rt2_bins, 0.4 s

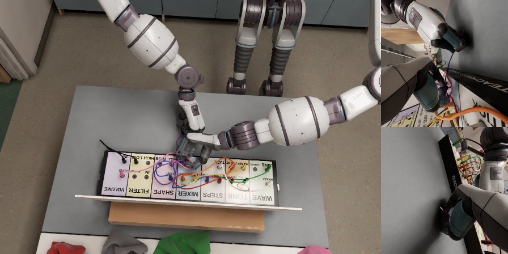R 500 -357 4, 30 -37 -88, 80 60 1, 0, tips 24 43 133, 27 70 135, 9 56 78. L 642 -355 82, 65 -53 -54, 61 79 -4, 0, tips 21 -44 133, 27 -68 137, 9 -56 78. Base. Camera 1025 -337 1194, -43 0 -90, -5 100 3

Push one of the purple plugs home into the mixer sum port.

0 128 128 128 128 128 128 255 128 128 128 128 128 128 128 128 128 126 129 127 128 128 128 255 128 128 128 128 128 128 128 128 128 128 128 128
